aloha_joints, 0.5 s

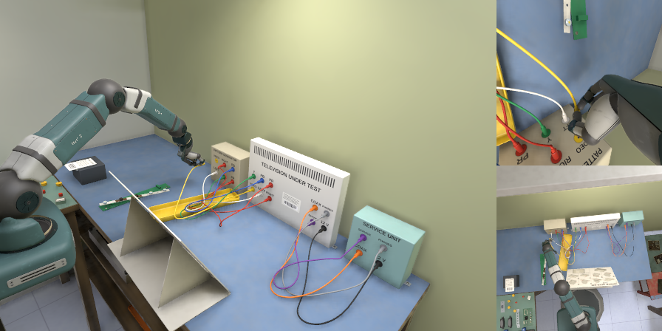R joints -22 55 71 20 -96, 746 243 112, 69 -36 -63, -6 83 -55, 0, tips 18 35 106, 19 56 108, 7 45 63. Torso joints 623. Base. Camera 16 -795 720, 63 65 -43, 73 -68 5
[-0.389, 0.954, 1.247, 0.353, -1.681, 0.00, 0.018, 0.035, 0.106, 0.019, 0.056, 0.108, 0.007, 0.045, 0.063, 0.623, 0.000, 0.000, 0.000]

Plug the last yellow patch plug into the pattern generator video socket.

[-0.361, 1.106, 0.950, 0.507, -1.709, 0.00, 0.019, 0.047, 0.101, 0.021, 0.046, 0.102, 0.007, 0.045, 0.062, 0.623, 0.000, 0.000, 0.000]
